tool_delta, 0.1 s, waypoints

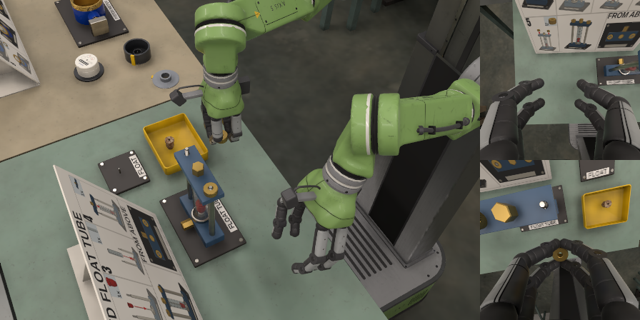R -18 769 658, 0 100 0, -32 0 95, 0, tips 18 -6 147, 18 7 147, -18 7 147, -18 -7 147. L 108 730 391, -32 92 -22, -41 8 91, 50, tips 19 33 146, 18 -33 147, -18 -33 147, -18 33 147. Base. Camera 962, 2 79 61, 100 -2 0

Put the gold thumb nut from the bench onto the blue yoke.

R549487456500500435500t500503499i500496498m500496498r500504498 L500499500500498500501t500500500i500500500m500500500r500500500 B500500500
